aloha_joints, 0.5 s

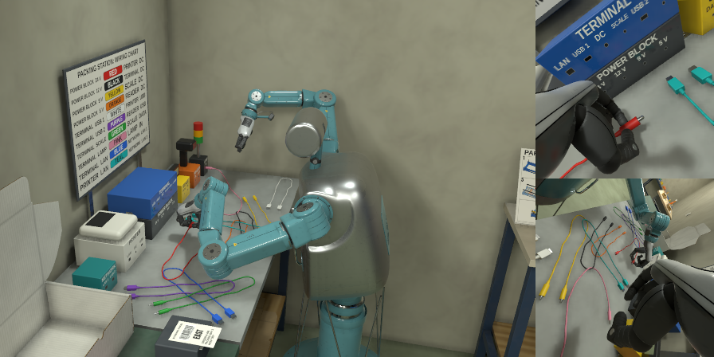R joints 10 122 14 101 -24 68 94, 482 -332 199, 26 0 -97, 0 100 0, 12, tips 17 28 106, 17 66 108, 6 44 74. L joints 81 25 -60 114 40 -96 73, 566 54 32, 0 -17 -98, -100 0 0, 1, tips 17 -34 106, 19 -56 108, 6 -45 63. Torso joints 143. Base. Camera 3 1690 974, 16 -90 -40, -98 -19 4
[1.418, 0.445, -1.041, 1.993, 0.700, -1.680, 1.266, 0.01, 0.017, -0.034, 0.106, 0.019, -0.056, 0.108, 0.006, -0.045, 0.063, 0.174, 2.130, 0.246, 1.761, -0.417, 1.180, 1.649, 0.12, 0.017, 0.028, 0.106, 0.017, 0.066, 0.108, 0.006, 0.044, 0.074, 0.143, 0.000, 0.000, 0.000]

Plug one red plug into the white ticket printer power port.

[1.481, 0.380, -1.045, 1.829, 0.605, -1.837, 1.479, 0.00, 0.018, -0.041, 0.103, 0.020, -0.049, 0.104, 0.006, -0.045, 0.063, 0.174, 2.130, 0.246, 1.762, -0.417, 1.180, 1.648, 0.13, 0.017, 0.028, 0.106, 0.018, 0.067, 0.108, 0.006, 0.044, 0.074, 0.144, 0.000, 0.000, 0.000]
